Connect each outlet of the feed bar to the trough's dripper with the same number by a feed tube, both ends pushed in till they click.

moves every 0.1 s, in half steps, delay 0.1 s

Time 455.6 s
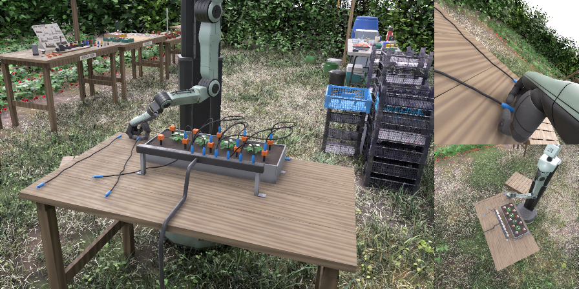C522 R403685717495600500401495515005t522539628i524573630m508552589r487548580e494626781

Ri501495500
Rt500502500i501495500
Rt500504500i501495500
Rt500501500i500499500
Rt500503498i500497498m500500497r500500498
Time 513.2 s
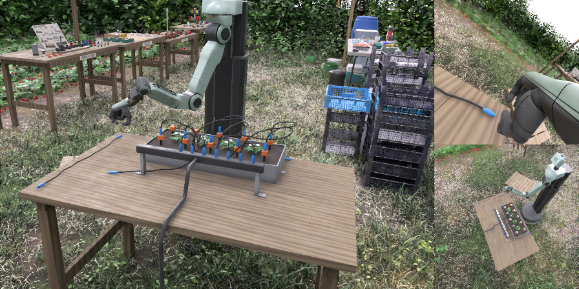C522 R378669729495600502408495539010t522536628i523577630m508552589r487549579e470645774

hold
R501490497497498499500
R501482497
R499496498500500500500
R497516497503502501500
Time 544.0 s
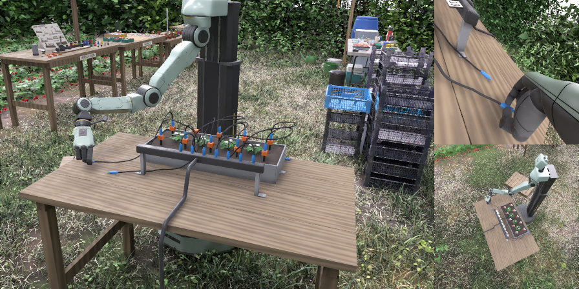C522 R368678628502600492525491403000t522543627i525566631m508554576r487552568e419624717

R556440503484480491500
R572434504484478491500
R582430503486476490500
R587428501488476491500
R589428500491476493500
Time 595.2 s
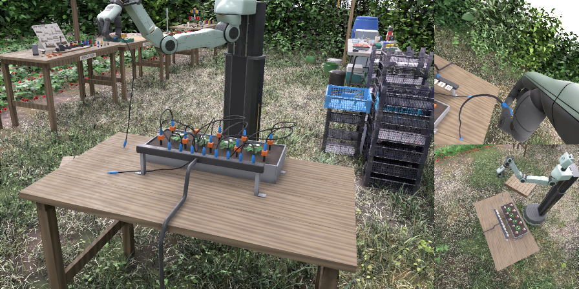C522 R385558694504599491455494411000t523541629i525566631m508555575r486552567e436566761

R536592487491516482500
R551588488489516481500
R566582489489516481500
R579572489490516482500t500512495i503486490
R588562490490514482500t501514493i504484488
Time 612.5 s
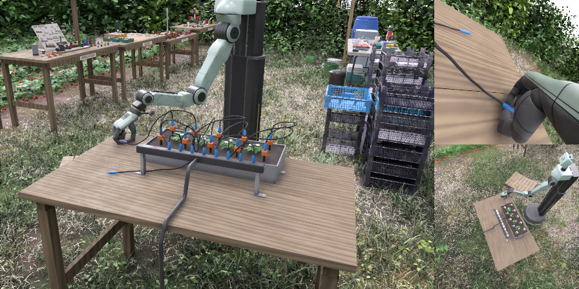C522 R388685702496600496421494439006t522537628i524572631m508552589r486548580e476639783

hold
Ri500495500
Rt500503500i500495500
Rt500500499i500499499
Rt501503498i501497497m500500497r500500497
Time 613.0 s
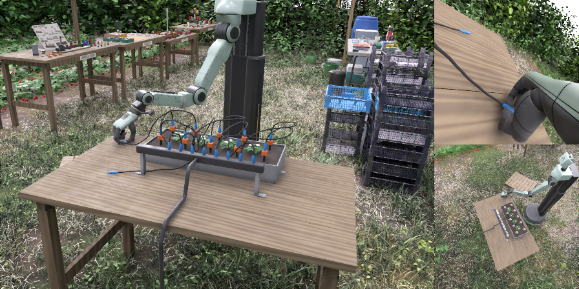C522 R388685702496600496421494439001t522540629i524567631m508552589r486548580e476639783

Rt501506497i501494496m500500496r500500496
hold
Rt501507498i501494498m500500496r500500497
Ri501494498r500500497
Rm500500496r500500497
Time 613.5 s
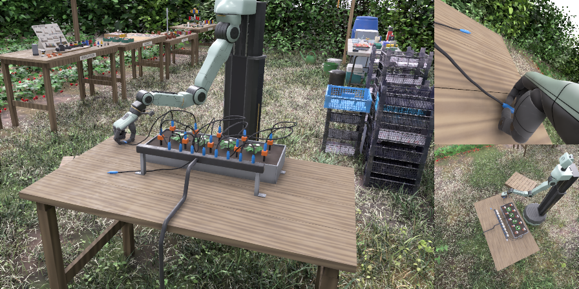C522 R388685702496600496421494439000t522541627i525566630m508552584r486549575e476639783

Rm501500496r500501497
Rt501509497i502492496r500501497
R500496500t502516492i503485491m500501497r500501497
R500488500t503523488i504479486r500501498
R499480498m500501498r500501498
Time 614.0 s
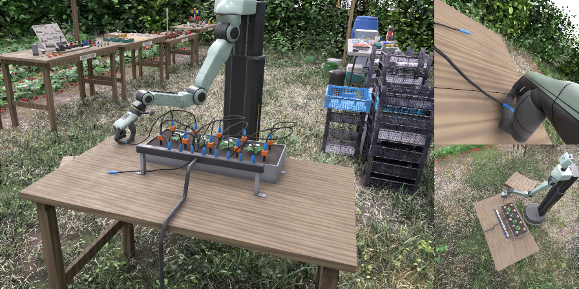C522 R388684702496600496421494439000t522542628i526566630m508553578r486550570e476639783

R499474498500498500500t504523488i504478486r500501498
R502468495500490500500m500500499r500501498
R502464489500482500500m500500499
R506466475500474500500
R512468462500468500500
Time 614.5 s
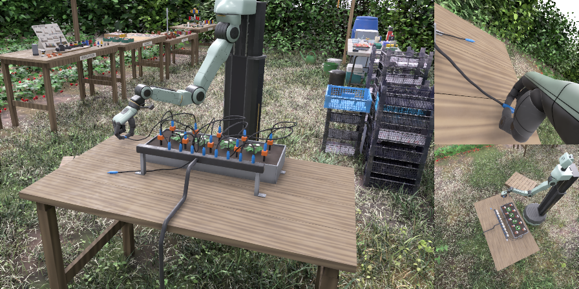C522 R389676700496600495427494432000t522542628i525565631m508554576r486551567e474638782

R516468454502466499500
R516468450500464500500
R514470455500466500500
R512474462499472498500
R510478469497478499500
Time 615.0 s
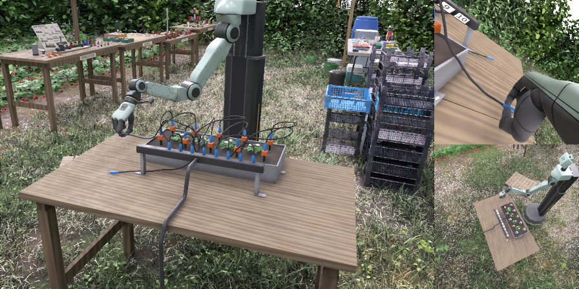C522 R393668688497600495453495412000t522542628i525565631m508554576r486551567e468631776

R508484476498484501500
R504492488500492500500
hold
hold
hold
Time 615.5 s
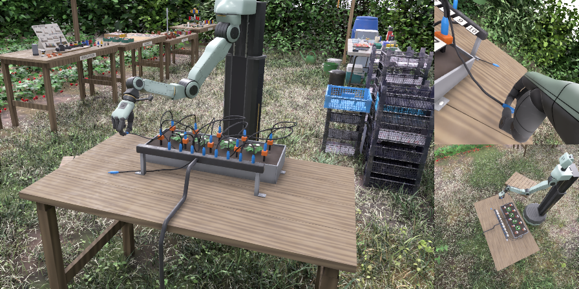C522 R394665683498600495462494408000t522542628i525565631m508554576r486551567e465627773

hold
R502500499
hold
R504498501 B502500499
R503498503 B503500498
R504500505 B503500498
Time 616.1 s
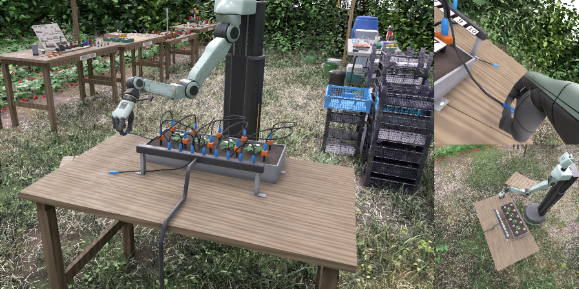C522 R394665683498600495462494408000t522542628i525565631m508554576r486551567e465627773

R508502504500498500500 B504500497
R512500504 B505500497
R512500504 B506500496
R514502504 B506500496
R517500505500498500500 B507500495
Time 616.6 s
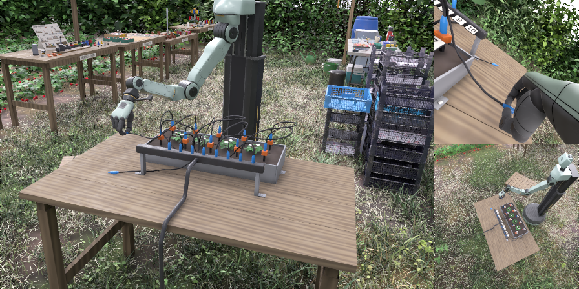C522 R394665684498600495461494408000t522542628i525565631m508554576r486551567e464629773

R519500506 B508500495
R519498506500498500500 B509500495
R522500503 B509500494
R525500504501498497500 B510500493
R525500506501496497500 B510500493
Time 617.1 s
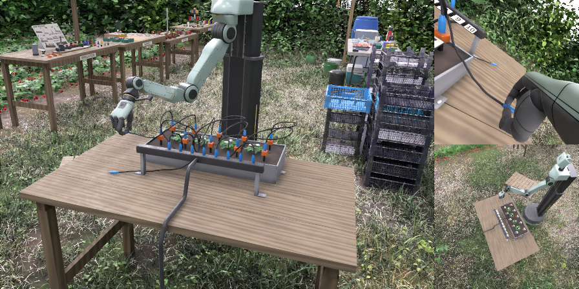C522 R393665685498600495461494408000t522542628i525565631m508554576r486551567e464633772

R527500505 B511500493
R530500506500498500500 B512500493
R530502506500496500500 B513500492
R530502506 B513500492
R532500506500498500500 B513500492
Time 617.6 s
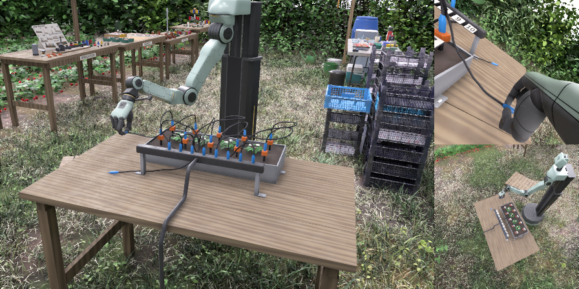C522 R393665685498600495461494408000t522542628i525565631m508554576r486551567e463637771

R536500506500496500500 B514500491
R536498506 B514500491
R536500506499496498500 B515500491
R537500508 B515500490
R537502508502496499500 B515500490
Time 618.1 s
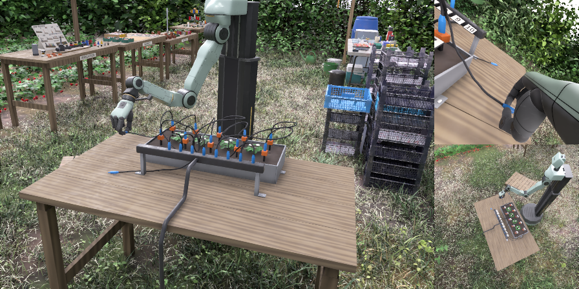C522 R393665685498600494461494408000t522542628i525565631m508554576r486551567e462641770

R539500508502496499500 B516500490
R542500506500496500500 B516500490
R542500504500496500500 B516500489
R541500507499496498500 B517500489
R542500506499496498500 B517500489
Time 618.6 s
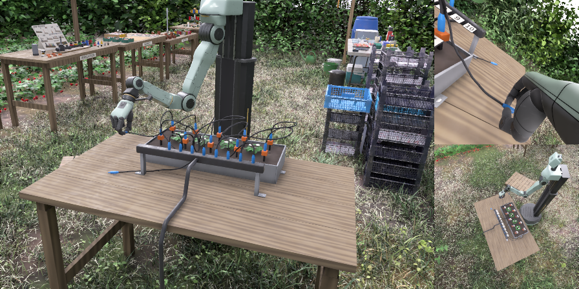C522 R393665686498600494460494409000t522542628i525565631m508554576r486551567e461645769

R542502506502494499500 B517500489
R542500506502494499500 B517500489
R544500506500496500500 B517500490
R544500506500496500500 B517500490
R542500506499496498500 B517500489
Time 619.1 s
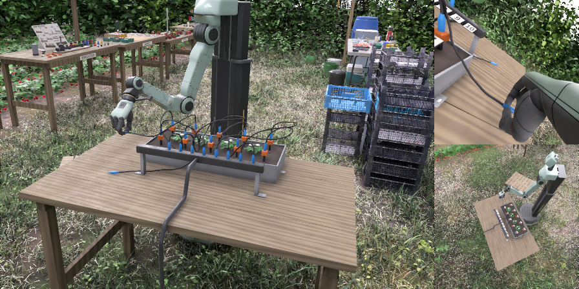C522 R393665685498600495460494408000t522542628i525565631m508554576r486551567e459649768

R542500506499496498500 B517500489
R542500506500496500500 B517500489
R543500508502494499500 B516500489
R542500506t506523487 B516500489
R542500506499496498500 B516500490
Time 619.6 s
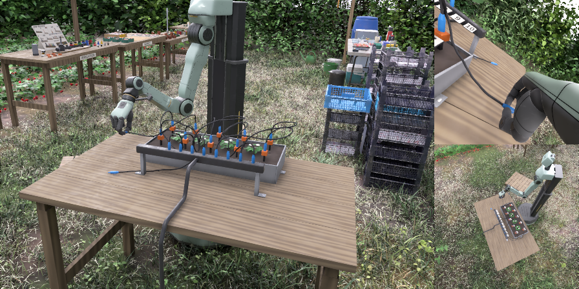C522 R393665686498600495460494408000t522542628i525565631m508554576r486551567e458652768

R542500504499494498500 B516500490
R540502505 B516500490
R540500505500496500500 B516500490
R540500505500496500500 B515500491
R537500504500496500500 B514500491
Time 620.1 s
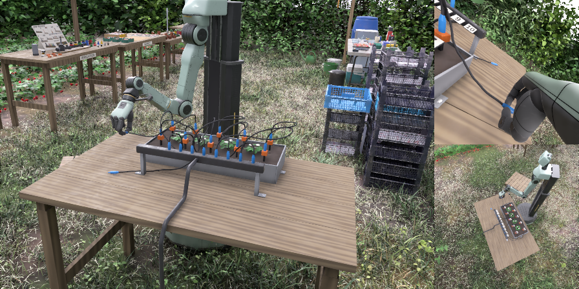C522 R393665685498600494460494408000t523542628i525565631m508554576r486551567e456654768

R537500504502496499500 B514500491
R535500504500496500500 B514500491
R534500505499496498500 B513500492
R534500505499496498500 B512500492
R531498504500496500500 B512500492
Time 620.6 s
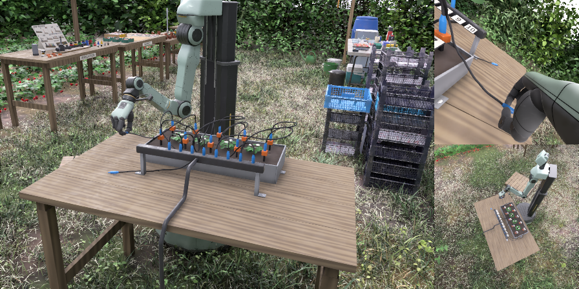C522 R394665685498600494461494408000t523542628i525565631m508554576r486551567e455655768

R529500505 B512500493
R529500503500496500500 B511500494
R529502503 B510500494
R527500503499498498500 B509500494
R524498502499498498500 B509500494
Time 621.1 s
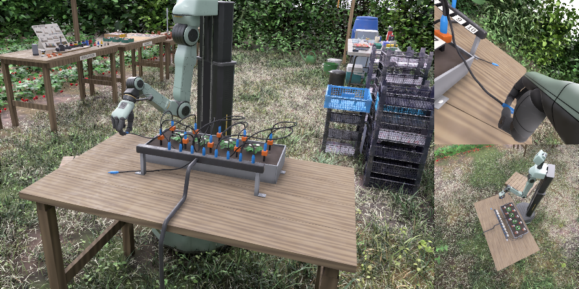C522 R394665684498600494461494408000t523542628i525565631m508554576r486551567e454656768

R522500503502496499500 B508500495
R520500502 B508500495
R517500500500498500500 B507500496
R517500500 B506500497
R515500501500498500500 B505500497
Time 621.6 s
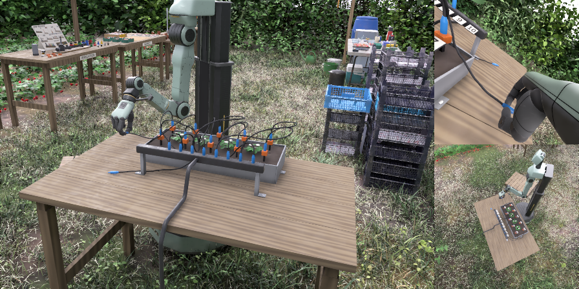C522 R394665684498600495461494408000t523542628i525565631m508554576r486551567e452656769

R513500502 B504500497
R509500501 B503500498
R508500499 B503500499
R508500499500498500500
B501500499
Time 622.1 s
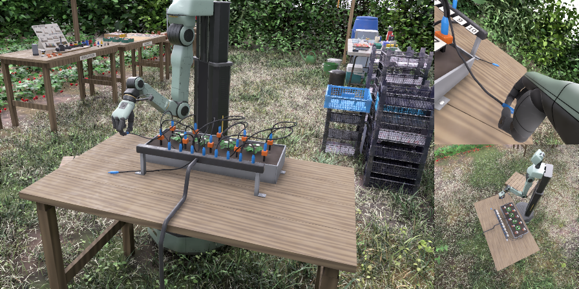C522 R395665684498600495461494408000t523542628i525565631m508554576r486551567e452656769

R502498499
R502498499
hold
hold
R505486483499492498500
R511472464498484494500
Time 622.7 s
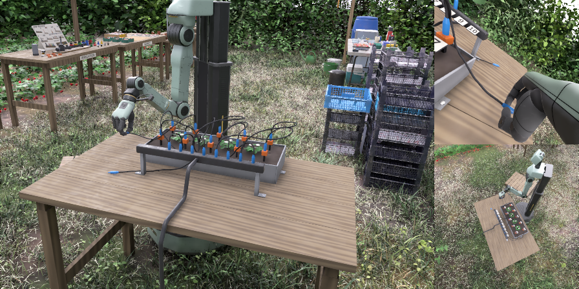C522 R395665684498600495462495408000t523542628i525565631m508554576r486551567e452656769

R512464451498476494500
R514458444496468495500
R519448434496462495500
R523442426496458495500
R523442422497456497500
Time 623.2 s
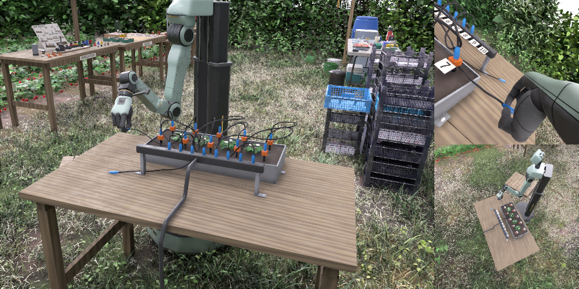C522 R399656672503600493483494402000t523542628i525565631m508554576r486551567e440654755

R527446420496456499500
R531450419496458499500
R536454415496458501500
R540466414497458503500
R546478414499458503500t504523487i505478484
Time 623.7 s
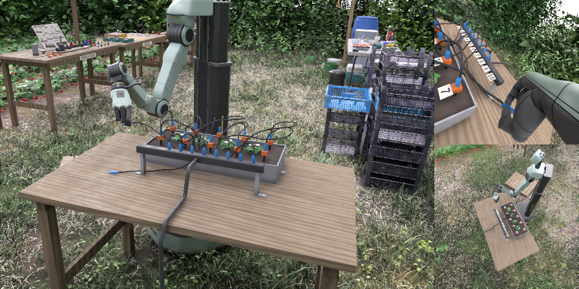C522 R408640647507600493528491404000t523542628i525565631m508554576r486551567e426643731

R551492416499458503500
R557504421497456503500
R560514428497456503500
R559522433499456503500
R555528440499456503500
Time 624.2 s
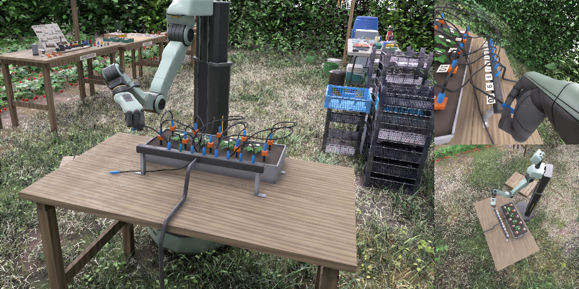C522 R422638625506600495565493425000t523542628i525565630m508554576r486551567e426631711

R549530447499458503500
R539530454499462503500
R530528460499468503500
R520526467500476500500
R510522473500484500500
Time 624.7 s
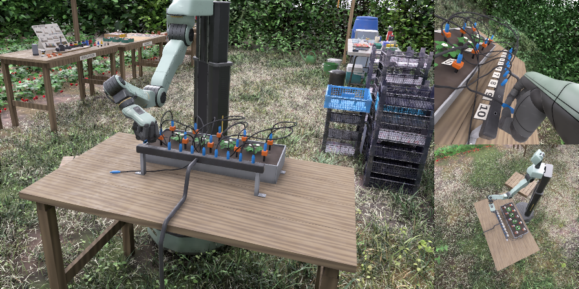C522 R435646610505600498589495455000t523542628i525565630m508554576r486551567e429618697

R503512484498492501500
hold
hold
R501500502
R500502500t503521489i505480486
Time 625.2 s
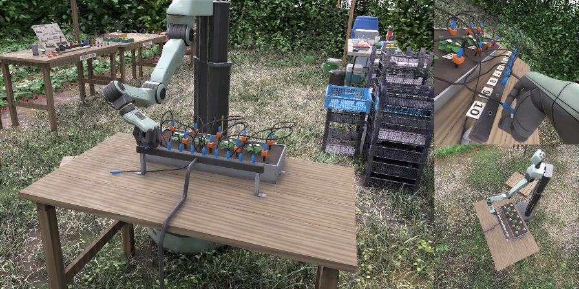C522 R436649607505600499593495462000t523542628i525565630m508554576r486551567e429613693

R498510501t503517492i504483489m500501499r500501500
R498518501t502514494i503486491
R498516501t502512495i502488493
R500510500t502511496i502489494
R499508498t502510496i502490494
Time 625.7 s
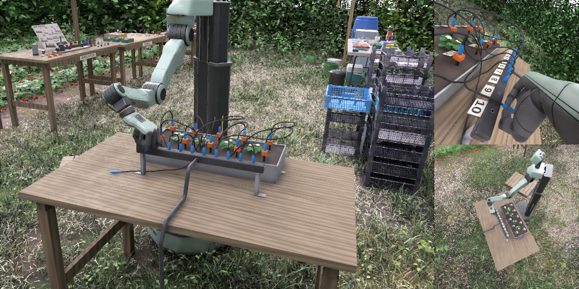C522 R436652607505600498592495462000t522541628i525565631m508555575r486552567e429614694

R499506498500498500500t502509496i502491494
R500506500i502491495
R501510502t502508496i502492495
R501510502t501508497
R501510502i501492496
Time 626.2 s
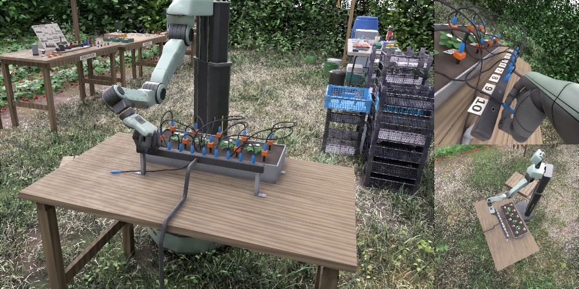C522 R436653606505600498593495463000t523541628i525566631m508555575r486552567e429614694

R501510504
hold
Rt502507498
hold
hold
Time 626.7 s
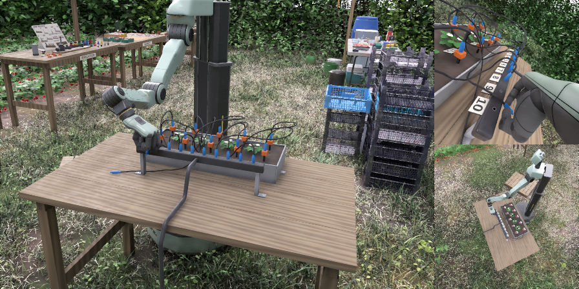C522 R436654606505600498593495463000t522541628i525566630m508555575r486552567e429614694

R501508502t503514494i503487492m500499502r500499501
R501512502t504521489i504481487r500499502
R501514502t504524487i505478485r500499501
R501518502
R501514502m500500499r500500499
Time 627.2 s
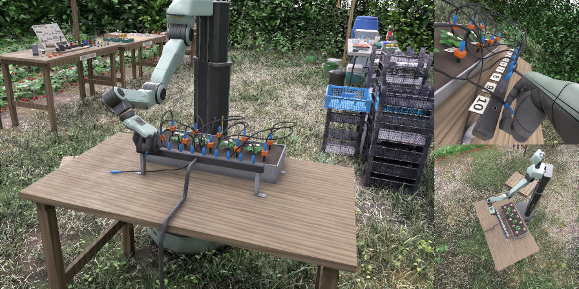C522 R436655606505600498593495463000t522542627i525566630m508554577r486551569e429614694

R501514502t505522489
hold
R500510500
R498498494
R495484487
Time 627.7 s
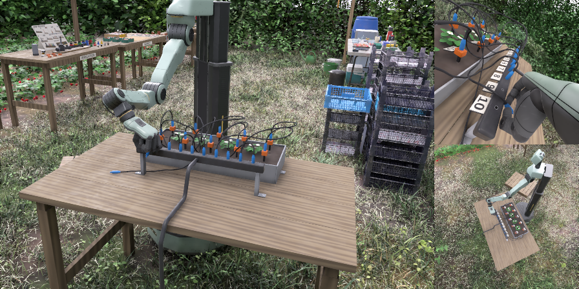C522 R436656606505600498593495463000t521542627i525566630m508554576r486551568e429614694

R495466487
R495450493499502498500
R494450502502510493500
R490458508504520486500
R481462517508528480500
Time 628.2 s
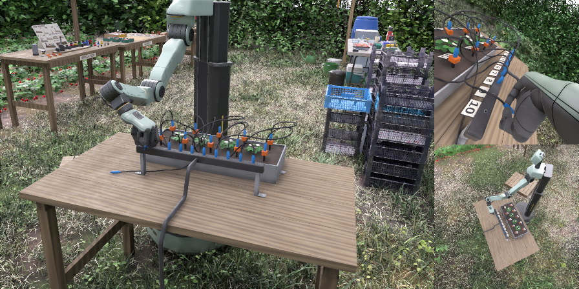C522 R435646604507600499591493460000t521542627i525566630m508554576r486551568e428611692

R471464527514532474500
R463468539517534471500
R455472548518534468500
R454476556520532467500
R460476561522528465500
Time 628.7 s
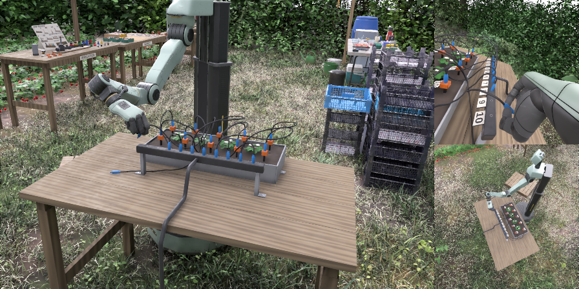C522 R428636613532595505571480433000t521542627i525566630m508554576r486551568e420617700

R491472558523526464500
R524472549526522465500
R544490506529518467500
R547510460530514466500
R535522443529510469500
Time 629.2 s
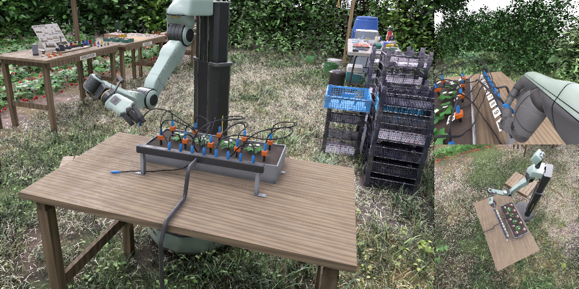C522 R429629625562577514545479413000t521542627i525566630m508554576r486551568e417625710

R521528444527510474500
R513532453526508476500
R510538463524506479500
R507540472524506483500
R505540483521504488500
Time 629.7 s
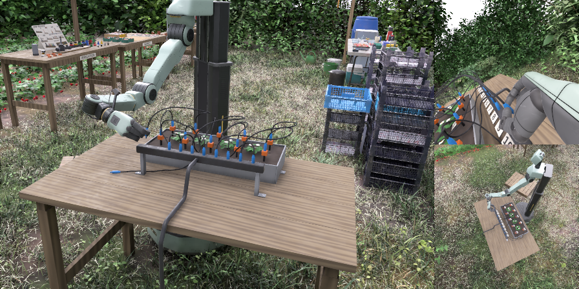C522 R436635613580554526535492407000t521542627i525566630m508554576r486551568e417615700

R502530493515502495500
hold
R500502500
hold
hold
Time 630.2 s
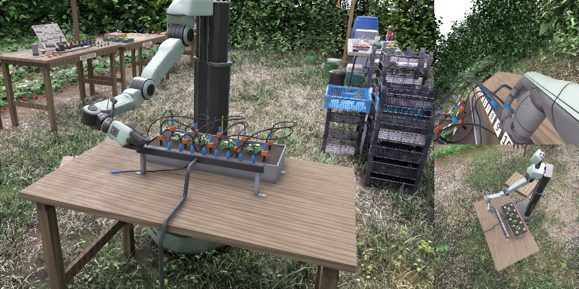C522 R437642610585544531533503406000t521542627i525565630m508554576r486551568e415610696

hold
hold
Rt506522489i505478484
R510498503
R528496507504502501500
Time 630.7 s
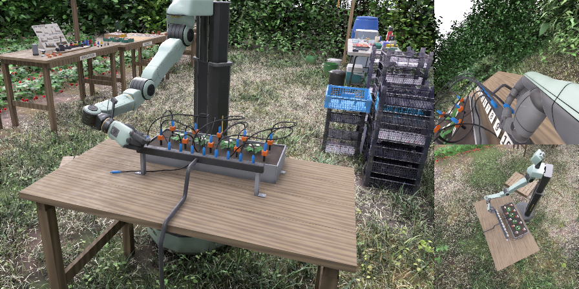C522 R437642610584544531533502406000t521542627i525565630m508554576r486551568e416610696

R542498511507502502500
R547502513507502502500
R536506511504502501500
R517510507502502499500
R503508501
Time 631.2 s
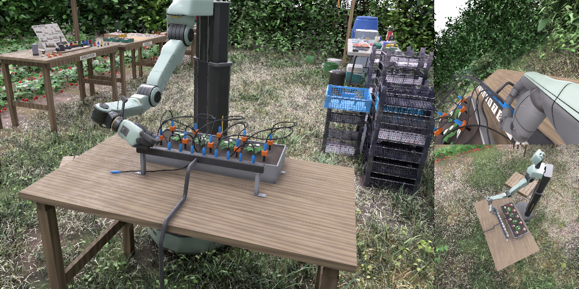C522 R447642613584544531531507405000t522542627i525565630m508554576r486551568e422620701

hold
hold
R500500500
hold
hold
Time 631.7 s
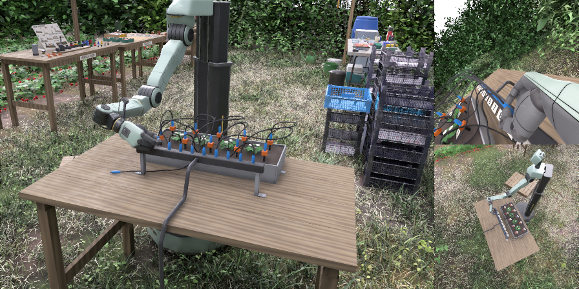C522 R447643613585543531531507405000t522542627i525565630m508554576r486551568e423621702

hold
hold
R502502499
R502506499
R502508499
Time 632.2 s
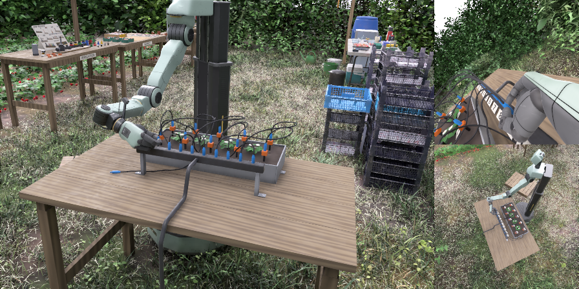C522 R448644613585543531531507405000t522542627i525565630m508554576r486551568e423621702

R500508500
R500510500
R500510500
hold
R501506502
